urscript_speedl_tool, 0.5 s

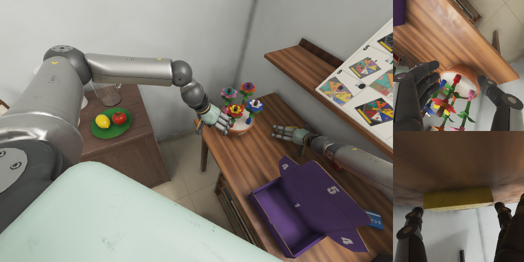R 508 706 504, 3 64 77, -100 -3 5, 126, tips 0 -76 145, 23 103 129, 0 74 147, -23 103 129. L 91 566 428, 45 89 9, -79 34 51, 69, tips 0 44 145, 23 -42 146, 0 -42 147, -23 -42 147. Base. Camera 1502, 0 81 58, 100 0 0

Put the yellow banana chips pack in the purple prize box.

speedl(in_tool([0.016, 0.000, 0.030, 0.01, -0.01, 0.01]), a=5) # right
rq_move(0) # right
set_thumb([0.000, 0.000, 0.000]) # right
set_index([0.000, 0.000, 0.000]) # right
set_middle([0.000, 0.000, 0.000]) # right
set_ring([0.000, 0.000, 0.000]) # right
speedl(in_tool([0.000, 0.000, 0.000, 0.00, 0.00, 0.00]), a=5) # left
rq_move(114) # left
set_thumb([0.000, 0.000, 0.000]) # left
set_index([0.000, 0.000, 0.000]) # left
set_middle([0.000, 0.000, 0.000]) # left
set_ring([0.000, 0.000, 0.000]) # left
set_base([0.000, 0.000, 0.000])
